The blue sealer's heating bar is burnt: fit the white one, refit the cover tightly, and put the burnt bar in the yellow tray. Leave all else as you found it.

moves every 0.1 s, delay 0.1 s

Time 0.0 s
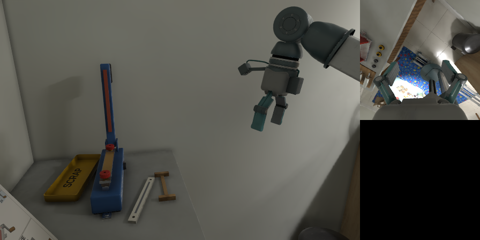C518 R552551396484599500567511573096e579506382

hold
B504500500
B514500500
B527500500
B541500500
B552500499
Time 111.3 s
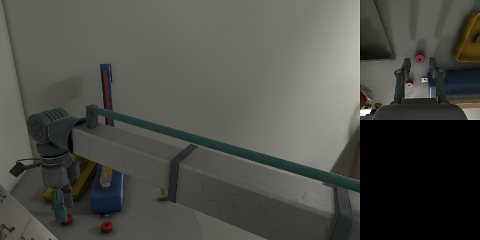C518 R427605391500600500488500599045e449550379

R500511500
hold
hold
R500500500500500500470
hold
hold
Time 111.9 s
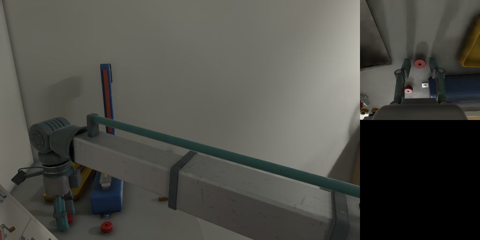C518 R427609391500600500488500599045e449554379

hold
hold
hold
hold
hold
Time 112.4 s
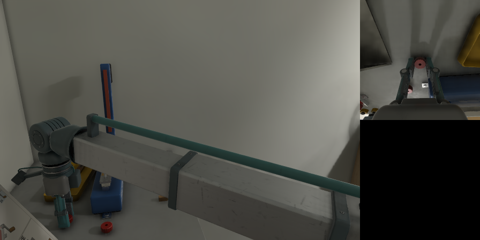C518 R427609391500600500488500599026e449554379

R500498500
R500490500
R500481500
R501476500
R500478500
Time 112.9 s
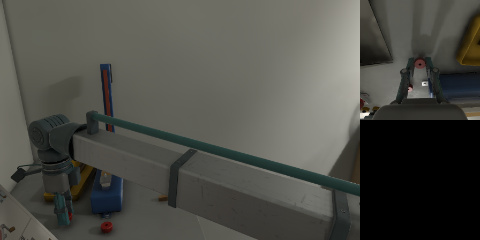C518 R427606391500600500488500599026e449552379

R500485500
R500492500
hold
hold
hold
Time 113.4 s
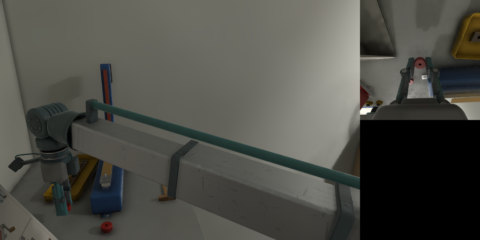C518 R427600391500600500488500599026e449546379

R502489509500495500500
R504477520500490500500
R507463533499484500500
R508456540499480500500
R509454546500477500500
R510457550500476500500
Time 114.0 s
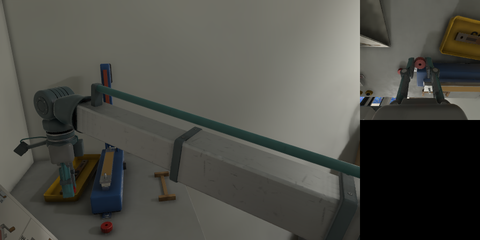C518 R429590400500600500472500596026e450537388

R511465556500476500500
R512475561500476500500
R514486565500476500500
R514496566501476500500
R514503567501476500500
